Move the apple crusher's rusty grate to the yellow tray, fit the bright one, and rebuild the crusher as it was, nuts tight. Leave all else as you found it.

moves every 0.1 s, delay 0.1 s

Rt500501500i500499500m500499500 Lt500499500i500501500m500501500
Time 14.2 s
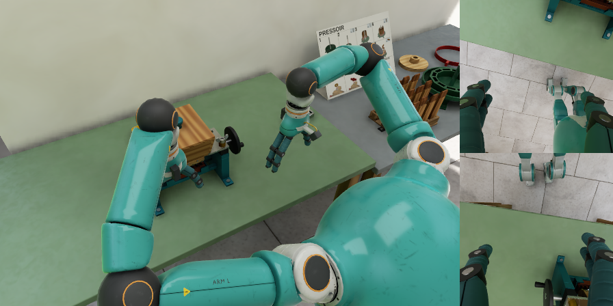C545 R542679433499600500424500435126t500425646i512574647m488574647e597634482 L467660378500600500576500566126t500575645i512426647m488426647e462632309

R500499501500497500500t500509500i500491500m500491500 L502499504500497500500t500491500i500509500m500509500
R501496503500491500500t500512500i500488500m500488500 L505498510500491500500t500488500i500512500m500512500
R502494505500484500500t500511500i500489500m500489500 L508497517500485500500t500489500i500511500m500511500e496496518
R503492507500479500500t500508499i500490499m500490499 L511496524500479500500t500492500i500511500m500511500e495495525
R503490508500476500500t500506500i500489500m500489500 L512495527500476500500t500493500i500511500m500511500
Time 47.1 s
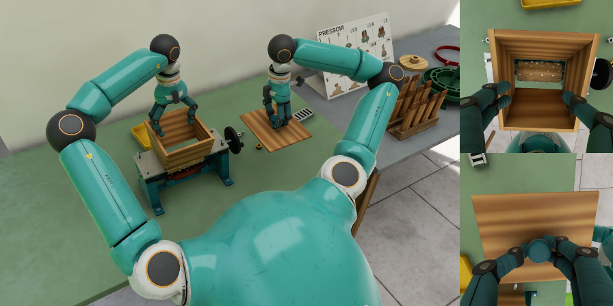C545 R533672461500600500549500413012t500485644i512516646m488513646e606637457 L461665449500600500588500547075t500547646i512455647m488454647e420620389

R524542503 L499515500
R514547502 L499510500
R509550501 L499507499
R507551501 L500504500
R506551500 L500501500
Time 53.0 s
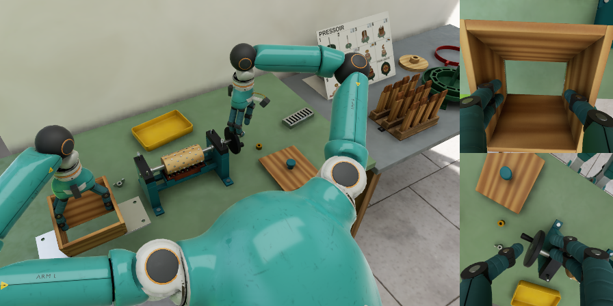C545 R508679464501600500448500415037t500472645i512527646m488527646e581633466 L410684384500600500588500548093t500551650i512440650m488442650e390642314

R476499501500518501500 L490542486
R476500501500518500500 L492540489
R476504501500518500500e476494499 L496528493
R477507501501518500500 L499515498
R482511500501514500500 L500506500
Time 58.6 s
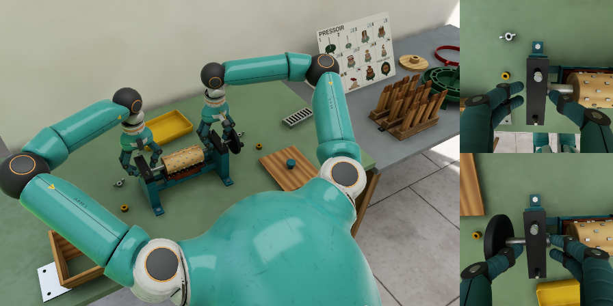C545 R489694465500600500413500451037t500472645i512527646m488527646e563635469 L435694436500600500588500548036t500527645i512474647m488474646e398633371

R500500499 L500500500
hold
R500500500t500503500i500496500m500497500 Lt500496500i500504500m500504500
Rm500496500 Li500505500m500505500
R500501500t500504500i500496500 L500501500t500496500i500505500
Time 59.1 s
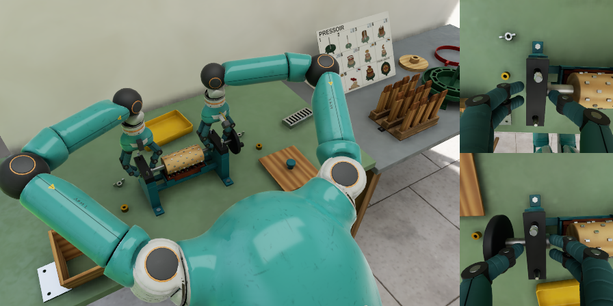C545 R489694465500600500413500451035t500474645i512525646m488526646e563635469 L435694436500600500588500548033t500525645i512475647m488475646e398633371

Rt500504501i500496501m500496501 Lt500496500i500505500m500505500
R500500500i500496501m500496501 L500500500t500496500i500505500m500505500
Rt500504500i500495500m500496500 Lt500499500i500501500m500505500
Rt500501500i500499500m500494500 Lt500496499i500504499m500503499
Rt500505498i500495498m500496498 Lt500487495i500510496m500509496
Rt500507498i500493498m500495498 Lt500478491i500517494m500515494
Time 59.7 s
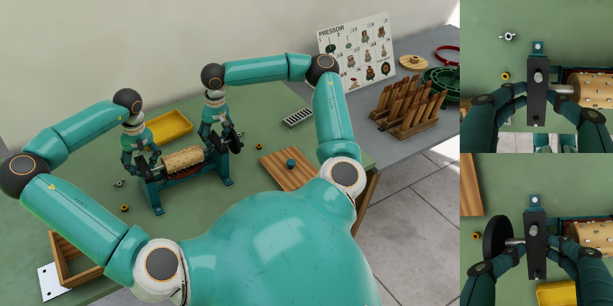C545 R489694465500600500413500451025t500478646i512521647m488520647e563635469 L435694436500600500588500548024t500522645i512480647m488481646e398633371

Rt500509498i500493498m500494498 Lt500477489i500517493m500516493
Rt500509497i500493498 Lt500477490i500518494m500517494
Rt500509497i500492498m500493498 L499499500
Rt500510497m500492498
Rt500511496i500491497m500491497 Li500518493
R500499500i500490497 L500499500
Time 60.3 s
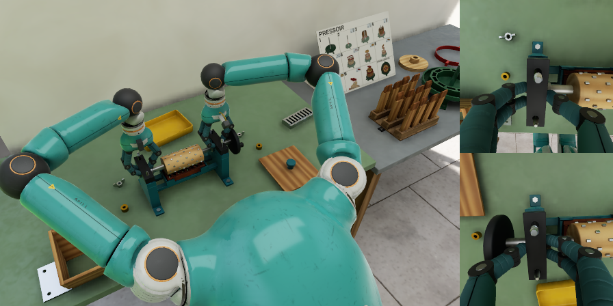C545 R489694465500600500413500451023t500479645i512520647m488520647e563635469 L435694436500600500588500547022t500520645i512481647m488481646e398633371

R500497500t500512496i500489497m500490497 L500497500
R500494500t500513495 L500494500
R500489500t500514495i500488496m500489497 L500489500
R500486500e500490496 L500485500
R500480500t500516494i500487495m500488496e499490496 L500481500
R500476500e499491496 L500477500
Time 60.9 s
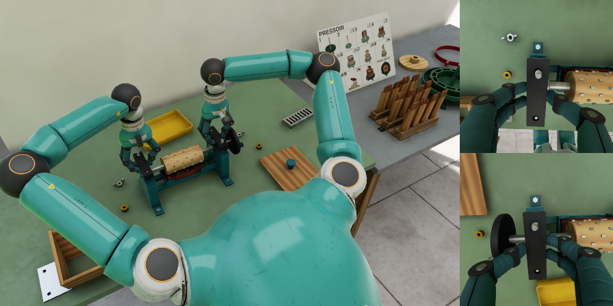C545 R489689465500600500413500451023t500479645i512519647m488519647e563633468 L435689436500600500588500548022t500520645i512481647m488481646e398632370

R500472500t500517493i500486495m500487495e498490495 L500472501
R502470498e500488494 L498469500
R513476490t500519492i500485495m500486495e511490495 L484478496
R526487481e524493496 L469493491e491500482
R534497475t500520491i500483494m500484494e532497496 L463511489e486508479
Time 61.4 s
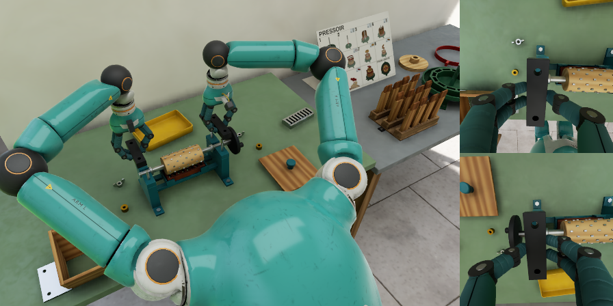C545 R493676462500600500413500451022t500480645i512519647m488519647e565628466 L430677434500600500588500547022t500520645i512481647m488481646e399628368

R537503473e534499496 L465523490e486513481
R538508472t500522490i500482493m500483493e534502495 L468534491e486516483
R535512474e531503495 L472537492e488516485
R527524480e523508498 L474540492e489517488
R516536487e513512502 L476540493e491516489
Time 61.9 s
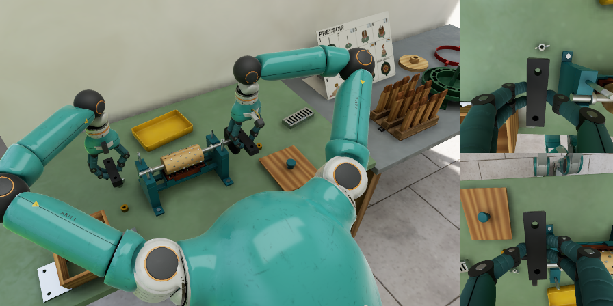C545 R512681448499600501413500451022t500480645i512519647m488519646e583628464 L412693429500600500588500548022t500520645i512481647m488481646e392635358

R509544492e506514505 L476541494e492516491
R506545495e501515507 L477541494e494516492
R505545497e499516507 L481541494e494515494
R505546497e497518508 L485540495e495515497
R504546497e495519509 L491529497e498511500
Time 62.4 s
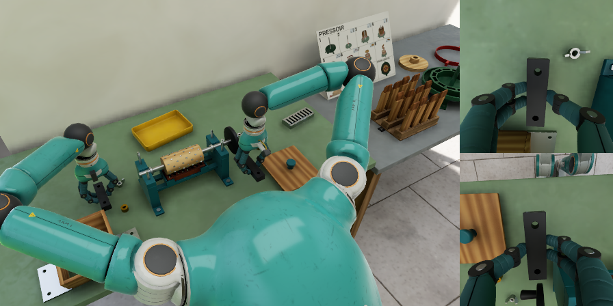C545 R517706445500600500413500451022t500480645i512519647m488519646e587636466 L400717426500600500588500548022t500520645i512481647m488481646e387644354

R502543497e493518508 L497516499e499505501
R502531498e495515506 L500507500
R501516499e497508503 L501503500
R500507500e498503501
R500503500e498501500
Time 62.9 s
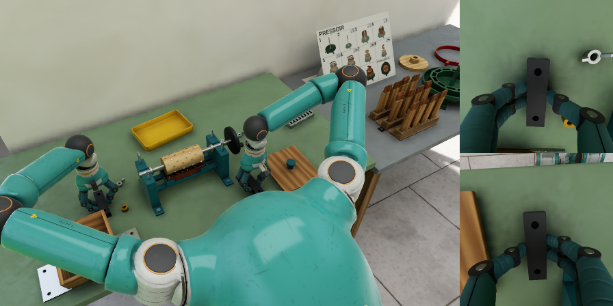C545 R518723444500600500413500451022t500480645i512519647m488519646e584645470 L398724426500600500588500548022t500520645i512481646m488481646e387647354

R500501500
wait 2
Rt500517493i500486495m500487495 L499502500t500483493i500513495m500513495
R500499500t500506498i500495499m500495499 L499501500t500494498i500505499m500505499
R500498500t500499500i500501500m500501500 L500499499t500501500i500499500m500499500
R499496500t500498500i500502500m500502500 L500497499t500502500i500498500m500498500
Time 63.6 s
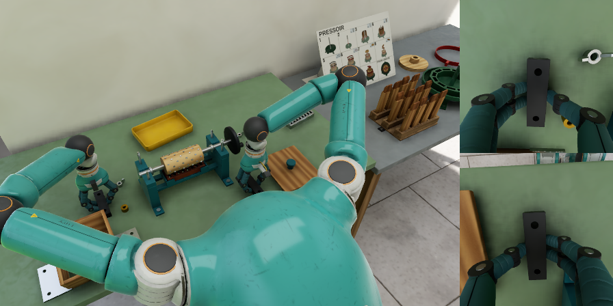C545 R518724444500600500413500451023t500479645i512519647m488519646e584645470 L398724426500600500588501548023t500521645i512481646m488481646e387647354

R499493500t500498500i500503500m500503500 L500494500t500502500i500496500m500496500
R500491500t500497500i500504500m500504500 L500491500t500503500i500496500m500496500
R500489500t500488500i500512500m500512500 L500488500t500513500i500487500m500487500
R500484501t500481500i500519500m500519500 L501484501t500520500i500480500m500480500
R502470505500505500500t500484500 L506472504500496500500t500522500i500477500m500477500
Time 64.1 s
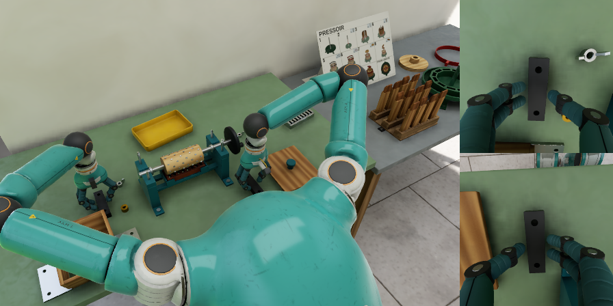C545 R517720444500600500413500451035t500473646i512525647m488525647e585643469 L398720425500600500588500548035t500527645i512475647m488475647e387646353

R504457509500510500500t500491500 L512460505500492500500
R506451512500513500500 L517455507500489500500
R507451514500514499500m500502500e515482487 L519456508500488500500e508481508
R507452515500515499500e513483488 L520456509500487500500e510480510
R507454516500516500500e511488490 L521457508500487500500e511481511
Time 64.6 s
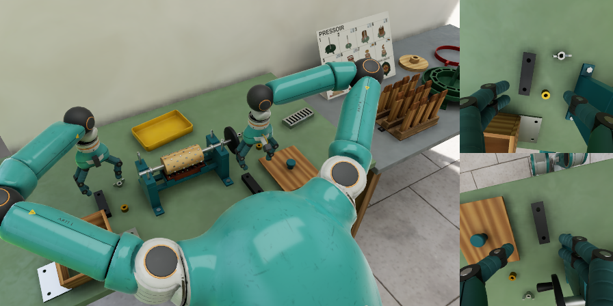C545 R520697449500600500406500467066t500458646i512541647m488541647e593635464 L405700429500600500580500560079t500549645i512453647m488453647e389639355

R509465520500520500500e511494492 L523459509500486500500
R511477524500525499500e510497494 L526464511500485500500
R513487527500528499500 L533476514500479500500
R513494528501530500500 L539488516500474500500
R513498529501531500500 L543496518500472500500
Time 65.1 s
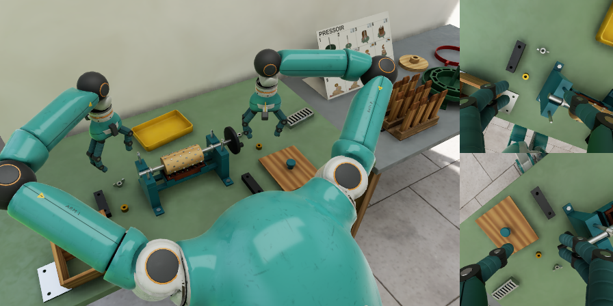C545 R525681459500600500400500503066t500458646i512541647m488541647e599632460 L417680433500600501562500579080t500549645i512452647m488453647e396629363

R514498529500531500500 L545500518500471500500
R514498529500531499500 L545503518500470499500e524488527
R514498529501530499500 L544506518500471499500
R513498529501530500500 L544509517500471500500
R513498527501529500500 L543513517500472500500
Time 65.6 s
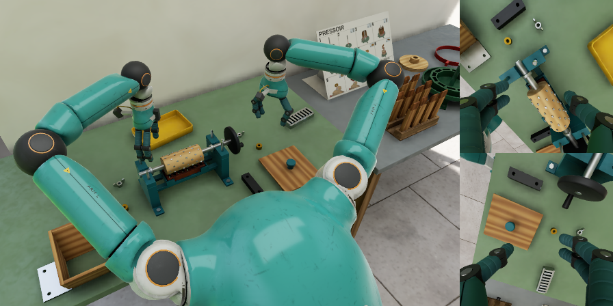C545 R533679476500600500422500563066t500458646i512541647m488541647e603634458 L444680444500600500507500600080t500549645i512452647m488453647e408623379

R510499521501523500500e502499498 L543514518501472500500
R507499515501516500500 L542513517501473500500
R504499508500508500500 L533510513500478500500
R501500502500503500500 L522507509500485500500e519497512
R499500500 L511504504501493499500
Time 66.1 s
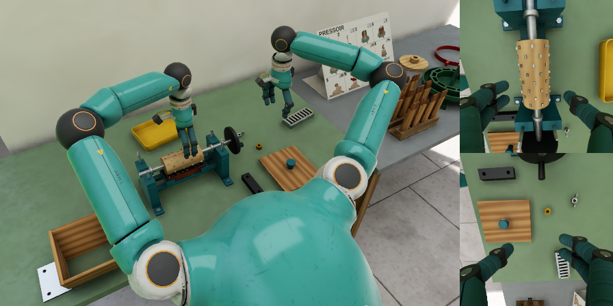C545 R538678486500600500451500587066t500458646i512541647m488541647e604635458 L465686453500600500461500592080t500549645i512452647m488453647e424622393

L503501501501498499500
hold
L500500500500500500500
L500502500t500494500i500504500m500504500
L502513501i500505500m500505500
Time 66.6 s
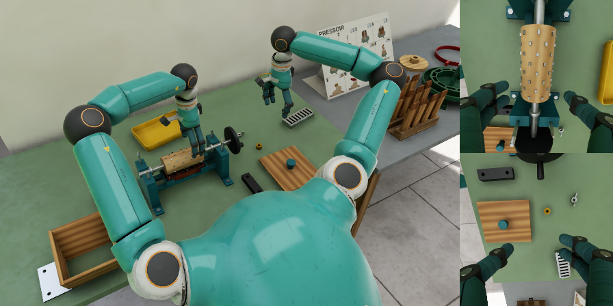C545 R538678487500600500452500588066t500458646i512541647m488541647e604634458 L470688454500600500452500588080t500549645i512452647m488453647e426621394

R500499500 L503526501m500505500
R500499500 L502529501t500495500i500505500m500505500
L501525500t500496500i500505500m500505500
L500519499t500496500i500505500m500505500
L500512500t500495500i500505500m500505500
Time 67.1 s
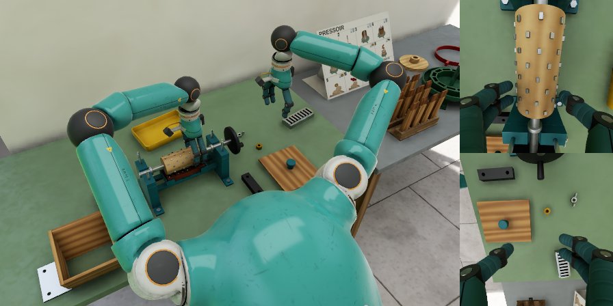C545 R538678487500600500452500588066t500458646i512541647m488541647e604634458 L471698455500600500452500588067t500542645i512458647m488458647e426626397

L500506500t500495500i500505500m500505500
Lt500495500i500505500m500505500
Lt500495500i500505500m500505500
Lt500495500i500505500m500505500
Lt500501500i500505500m500505500
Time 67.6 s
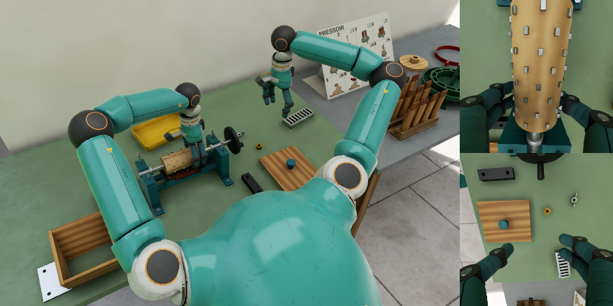C545 R538678486500600500452500588066t500458646i512541647m488541647e604634458 L471702455500600500452500588053t500535645i512466647m488466647e425627397

Lt500499500i500501500m500501500
Lt500490498i500506499m500506499
Lt500480495i500513497m500512497
Lt500474492i500518495m500518495
Li500518495
Lt500475492i500519495m500519495
Lt500476493
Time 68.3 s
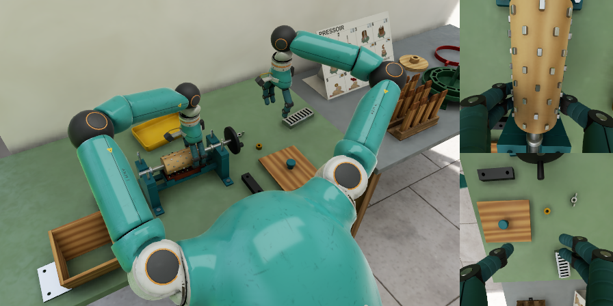C545 R538678487500600500452500588066t500458646i512541647m488541647e604634458 L470703455500600500452500588046t500532645i512469646m488469646e425627397

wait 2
L501496500
L501494500
L500490500
L500485500
L500480500
L500473499
L495461497
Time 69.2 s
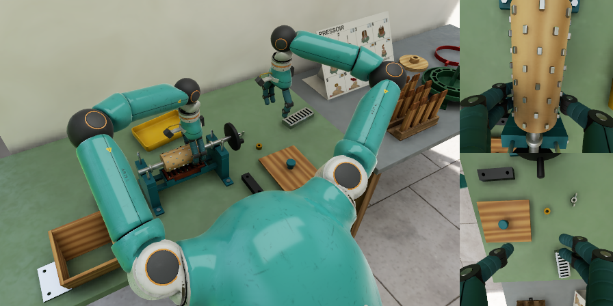C545 R538678487500600500452500588066t500458646i512541647m488541647e604634458 L470698455500600500452500588046t500532645i512469646m488469646e425626396

L490451494e499480484
L485448490
R498499498 L481451486e487490482
R490500495 L471467480
R479502490 L461485474
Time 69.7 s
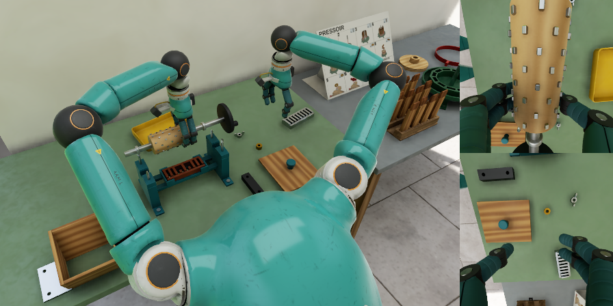C545 R537678486500600500452500588066t500458646i512541647m488541647e604635458 L464674450500600500452500588046t500532645i512469646m488469646e422618388

R466502483 L456493471
R457501478 L456494470
R453500477e463487510 L457496470
R453501477e461487508 L457496471
R453501477e459488506 L456495470
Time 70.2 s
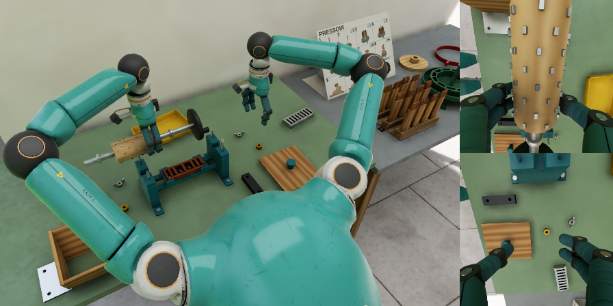C545 R521679478500600500452500588066t500458646i512541647m488541647e590630463 L443671437500600501452500588046t500532645i512469646m488469646e405620369

R454501477 L457494470
R453500476 L457494470
R453501477 L457495471e486510464
R454506477 L457495471e489510465
R457513478 L458494472e491511468
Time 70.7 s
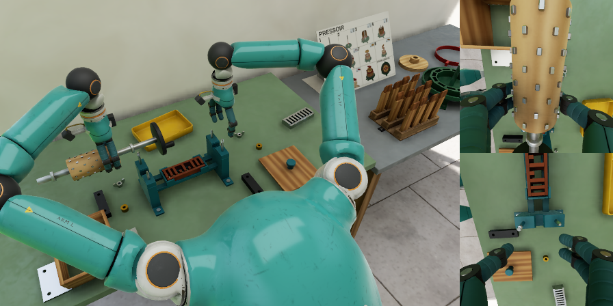C545 R495679466501600500452500588066t500458646i512541647m488541647e566625465 L419669420500600501452500588046t500532645i512469646m488469646e394625348

R461523480 L467495478e494509476
R464532482 L478496485e496506484
R467535484 L490496493e498503493
R469535484 Le500500499
R476528487 L501497500
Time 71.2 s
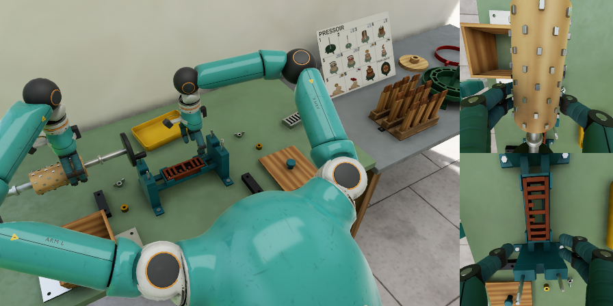C545 R470692454501600500452500588066t500458646i512541647m488541647e543629463 L401668408500600500452500588046t500532645i512469646m488469646e390630336

R483519491
R492509496
hold
hold
R500499500
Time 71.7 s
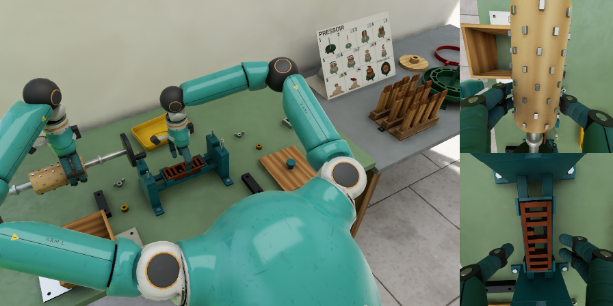C545 R462702450501600500452500588066t500458646i512541647m488541647e535634462 L401668408500600500452500588046t500532645i512469646m488469646e391630336

L500497500
R500501500t500504500i500496500m500496500
R500511500t500505500i500495500m500495500e498502500
R500520501t500505500m500495500
R500519501t500505500i500495500m500495500
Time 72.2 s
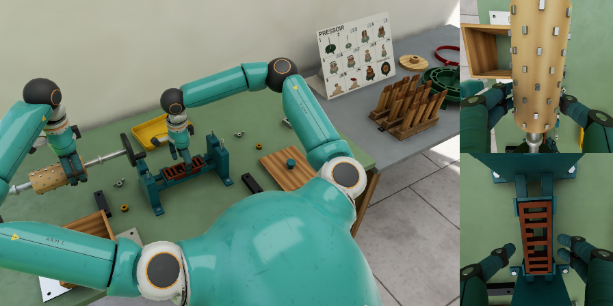C545 R462705450500600500452500588059t500461646i512538647m488538647e534634462 L401668408500600500452500588046t500532645i512469646m488469646e391630336

R500513500t500505500i500495500m500495500
Rt500505500i500495500m500495500
R501501500t500505500i500494500m500495500
Rt500505500i500494500m500495500
Rt500504499i500497499m500497499
Rt500513497i500490498m500490498
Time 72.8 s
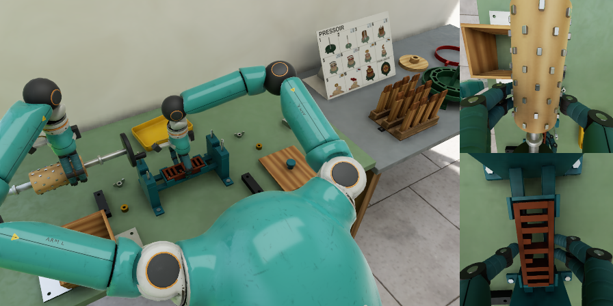C545 R462710450500600500452500588046t500468646i512531647m488531647e533637463 L401668408500600500452500588046t500532645i512469646m488469646e391630336

Rt500522493i500483495m500484496
Rt500525491i500481494m500481495
Rt500525492i500480495m500480495
Ri500480495
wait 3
R500497500
R500495500
R500491499
R500488499
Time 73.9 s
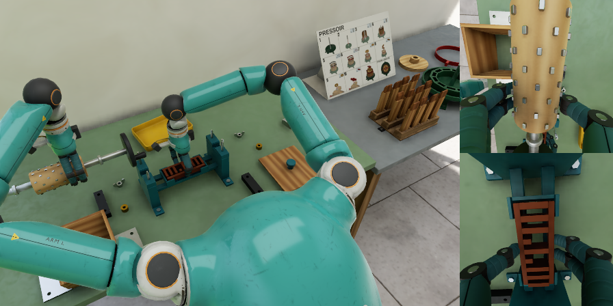C545 R462709450500600500452500588044t500469645i512530647m488531646e534637463 L401668408500600500452500588046t500532645i512469646m488469646e391630336

R500484500
R501480502
R504468508
R507457515e513481496
R510456522500501500500
